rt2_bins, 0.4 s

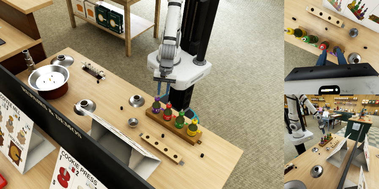R 376 258 223, 20 16 -97, 64 -77 1, 31. Camera 1031 823 1086, -47 -52 -72, -76 66 2

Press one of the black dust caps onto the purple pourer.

0 162 69 101 129 128 86 184
